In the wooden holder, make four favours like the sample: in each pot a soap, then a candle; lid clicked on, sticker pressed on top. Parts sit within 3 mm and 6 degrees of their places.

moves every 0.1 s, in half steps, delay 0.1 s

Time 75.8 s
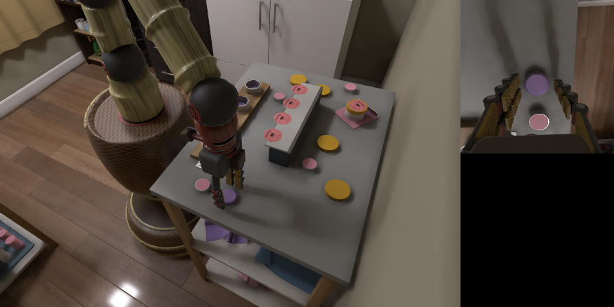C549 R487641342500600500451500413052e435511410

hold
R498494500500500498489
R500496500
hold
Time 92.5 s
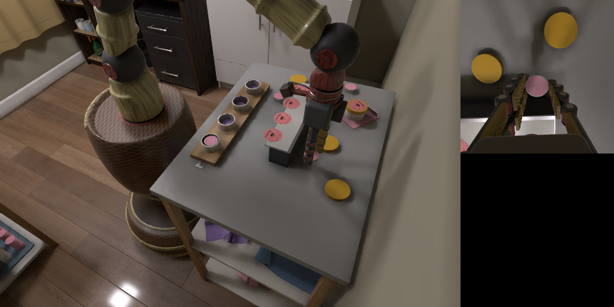C549 R540626364501600500452500412036e458516414

R440444549
R418472566
R411488571
R409498571
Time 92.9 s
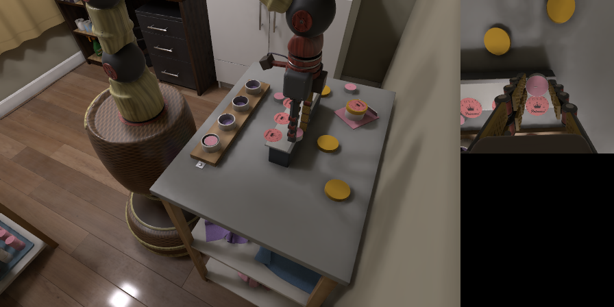C549 R528618374501600499452500412036e447509422

R411500571
R411498571
R411500571
R416510566
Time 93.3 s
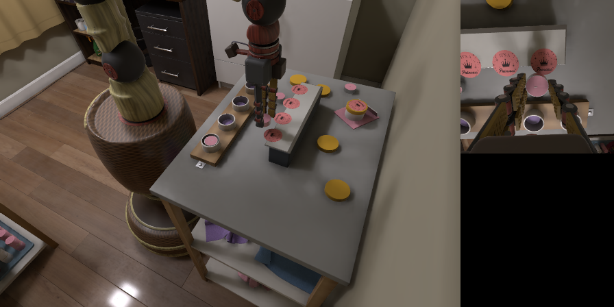C549 R507619390501600499452500412036e425502435

R427522556
R446524540
R466518524
R484508511
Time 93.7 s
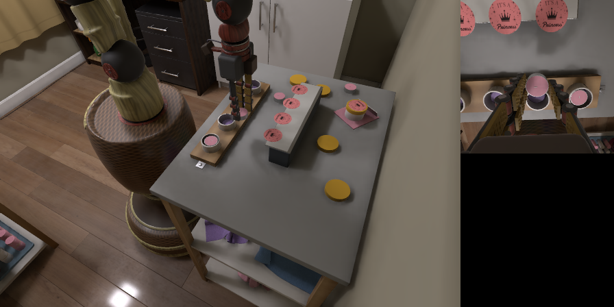C549 R496623399501600499452500412036e417502440

hold
hold
hold
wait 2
R498498498
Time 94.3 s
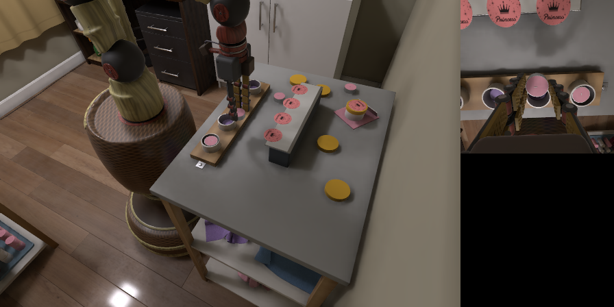C549 R495624400500600500452500412036e416502441

hold
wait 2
R487502506
R474506513
R463510519
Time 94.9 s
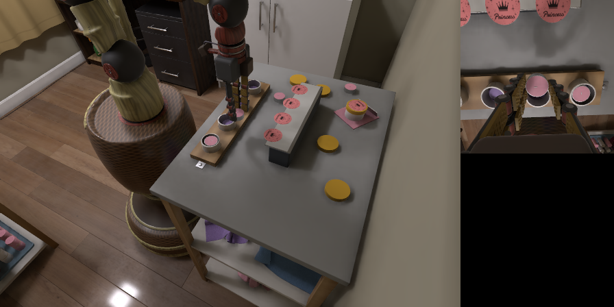C549 R493625401500600500452500412036e414502442

R459512522
R467510520
R476508514
R487510506
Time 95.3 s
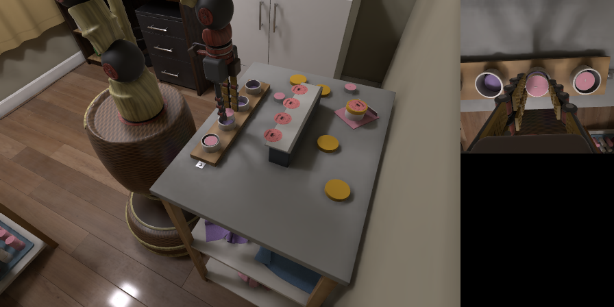C549 R486628405500600499452500412036e408502444

R494514501
R498516498
R498514498
R498506500
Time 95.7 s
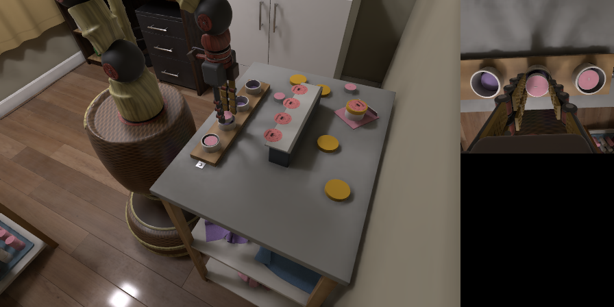C549 R486631405500600500452500412036e410502444

R498500500500500500517
hold
hold
hold
hold
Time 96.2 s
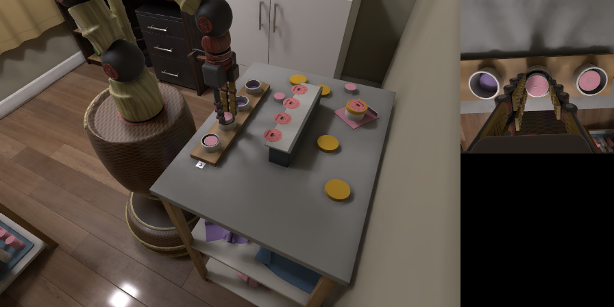C549 R486632405500600500452500412037e410502443

hold
hold
hold
hold
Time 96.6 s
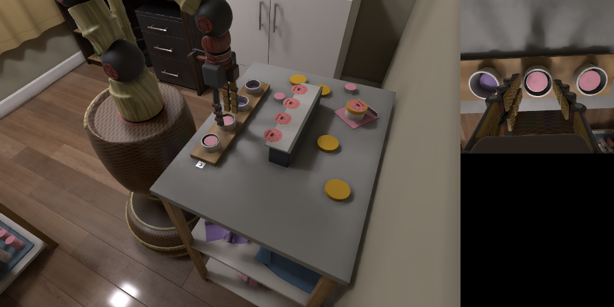C549 R486632405500600500452500412053e410502443

hold
R507476503
R522458508
R557456520
R585468531
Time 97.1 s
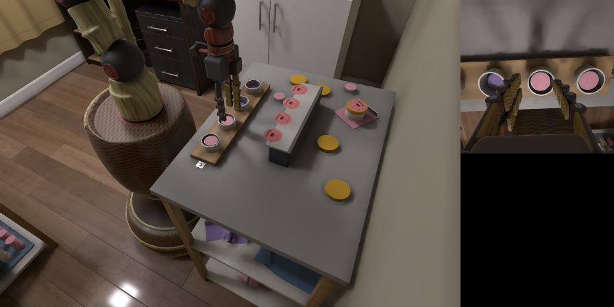C549 R489626406500600500452500412053e409502444

R604474536
R606478538
R604484538
R606490538502500498500
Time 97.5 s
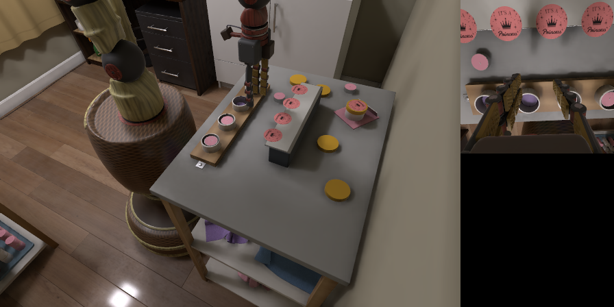C549 R513621415499600499452499412053e426502440

R607494540
R609498539
R606498538
R606498538
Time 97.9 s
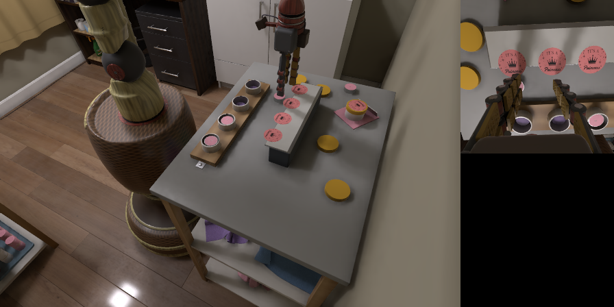C549 R536621423499600499452499412053e444506439

R608498537
R608498537
R606498538
R606500536
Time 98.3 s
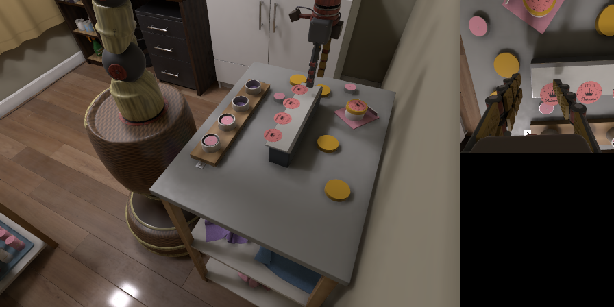C549 R560621431499600499452499412053e463514440

R604510536
R602524534
R593536532
R580538526
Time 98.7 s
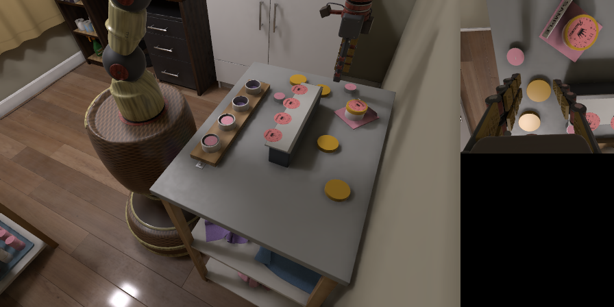C549 R581626439499600499452499412053e481526442

R560530518
R537518512
R515506505
R504498499
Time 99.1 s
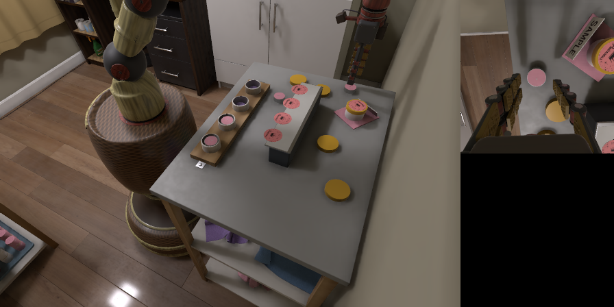C549 R591631442499600499452499412053e489533444

hold
hold
hold
hold
R495518497
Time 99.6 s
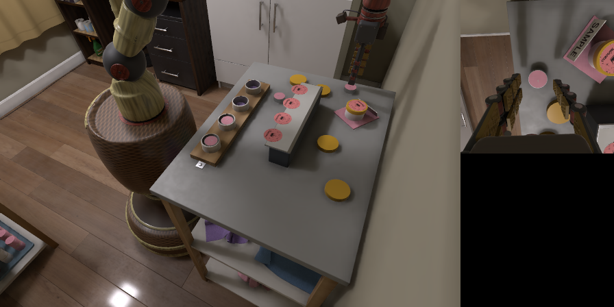C549 R591631442500600500452500412053e489533444

R495538497502500500490
R497546496
R499534496
R498518498
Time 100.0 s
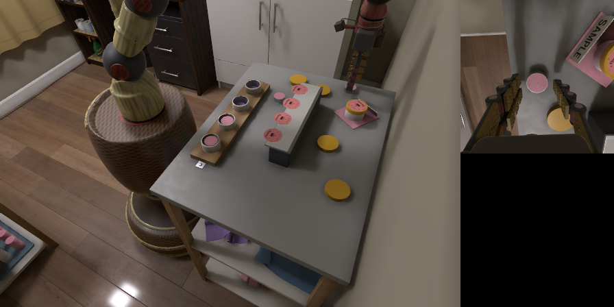C549 R591638442500600500452500412053e491535443

hold
hold
hold
R498496498500500500483
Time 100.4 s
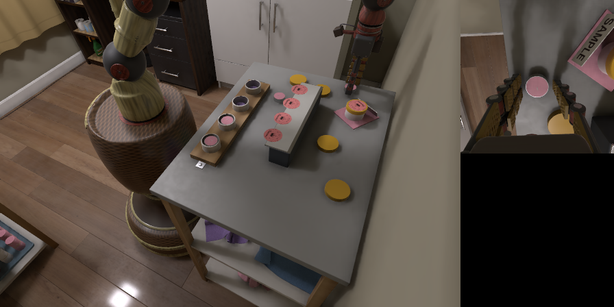C549 R591640442500600500452500412046e491536443

hold
hold
hold
hold
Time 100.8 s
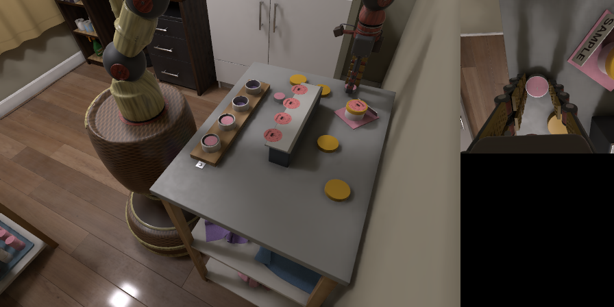C549 R591640442500600500452500412036e491536443

R498496498500500500496
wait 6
R496476499
R492452499
R473430499
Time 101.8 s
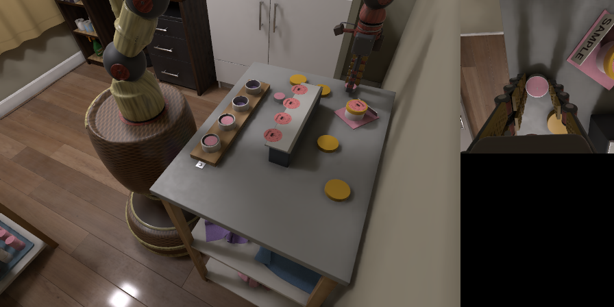C549 R591638442500600500452500412036e491536443

R447426497
R422432496
R408442496
R400458498
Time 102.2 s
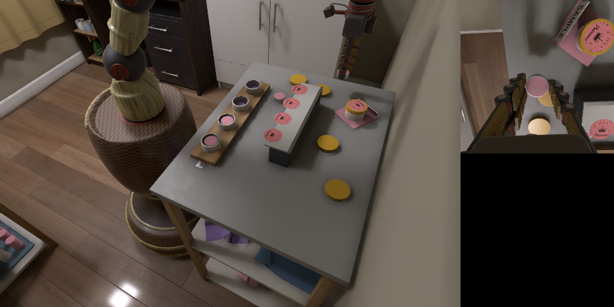C549 R578624441501600500452501412036e480525443

R398470498
R396482496
R394492497
R390496498
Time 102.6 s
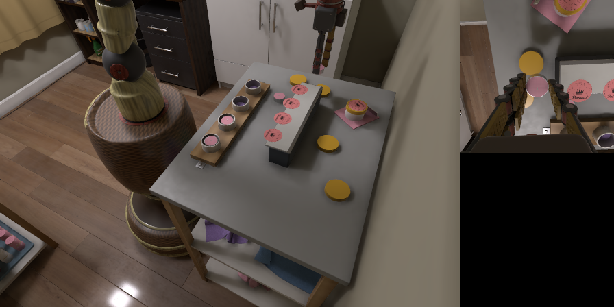C549 R554619441501600500452501412036e456511443

R390498498
R392496497
R394500497
R402510497
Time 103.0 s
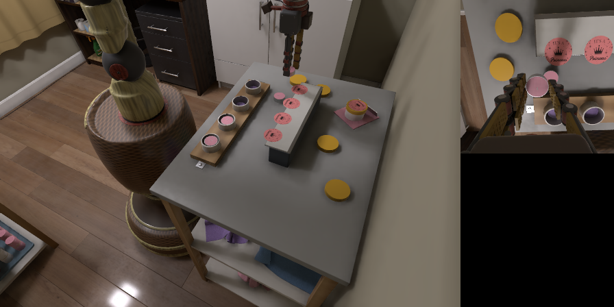C549 R534619441501600500452501412036e442506444

R414522497
R438522497
R463516497
R483508497
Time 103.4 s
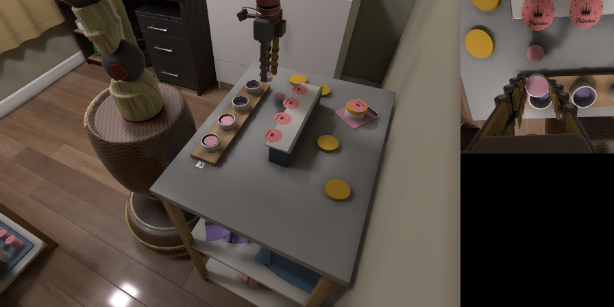C549 R518624441500600500452500412036e428503444

hold
R498496498
hold
R496496501
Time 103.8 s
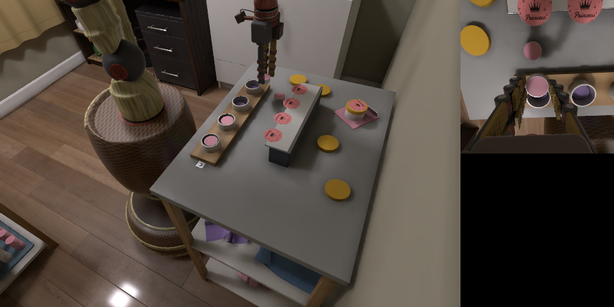C549 R518624441500600500452500412036e428503444

R487500504
R475506511
R464510517
R461512519
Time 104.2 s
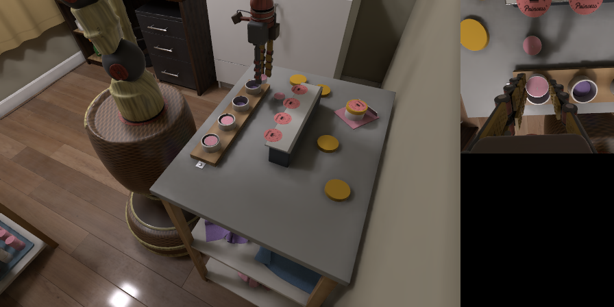C549 R513626443500600500452500412036e424503444

R466510514
R475508509
R487510504
R496514501
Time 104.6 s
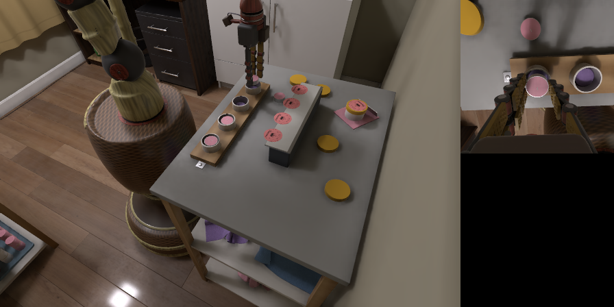C549 R508628446500600500452500412036e421502445

R498514498
R498512498
R498506498
R498500498500500498516
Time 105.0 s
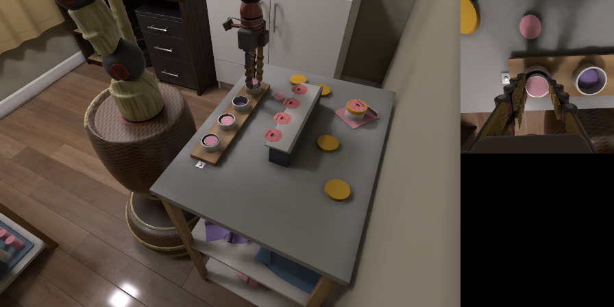C549 R508632446500600500452500412036e423503445

hold
hold
hold
hold
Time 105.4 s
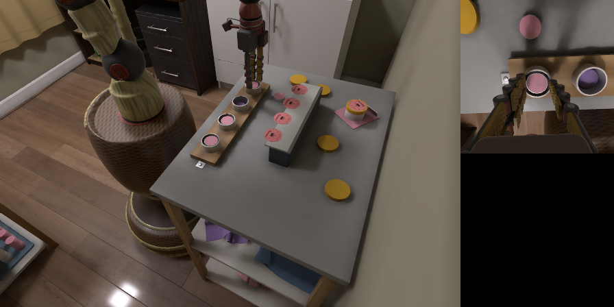C549 R508631446500600500452500412046e422503445

hold
hold
hold
R506478497
R515460491
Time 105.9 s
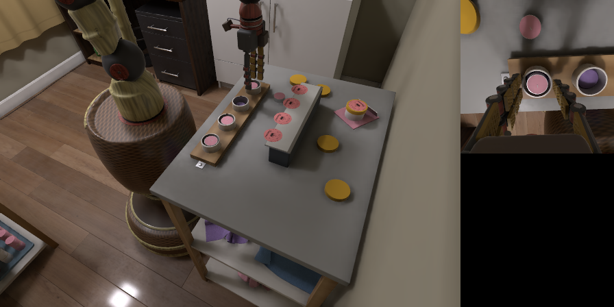C549 R508631446500600500452500412053e422503445

R541454480
R566462470
R579472463
R575478464
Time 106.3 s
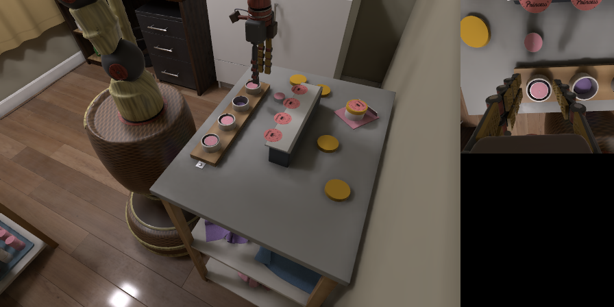C549 R519623441500600500452500412053e430503444

R554486472
R535490481
R517494491
hold
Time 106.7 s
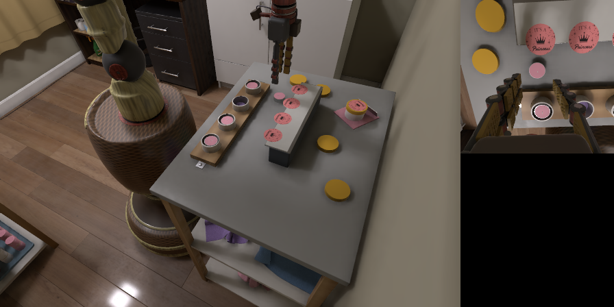C549 R529621437500600500452500412053e436504443

R498498498
hold
R498498498500500500500
hold
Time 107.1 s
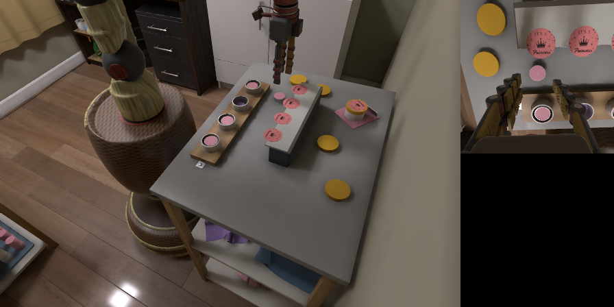C549 R530621436500600500452500412053e437504443

R498506498
R498522498
R497540496
R497552496
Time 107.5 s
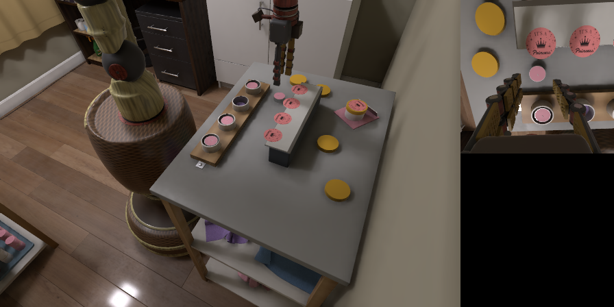C549 R530624436500600500452500412053e439505442

R497558496
R496556499
R496544499500500500491
R496532499
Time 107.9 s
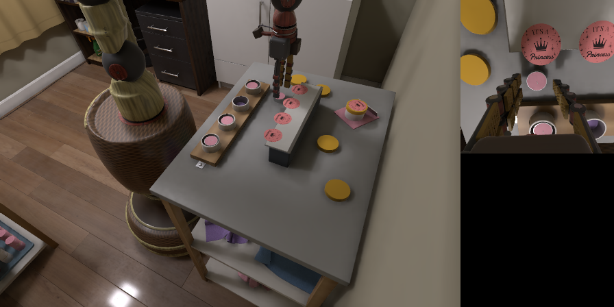C549 R530637436500600500452500412053e445508442

R498518498
hold
hold
R500496500500500498489
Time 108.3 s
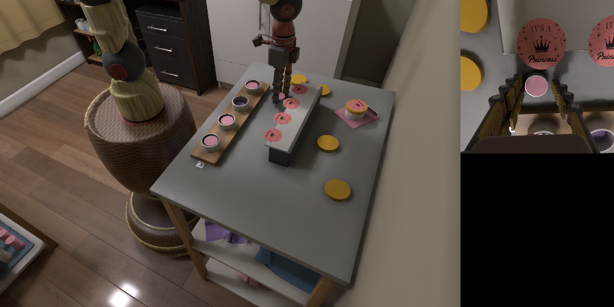C549 R530640436500600500452500412044e446509442

hold
hold
hold
hold
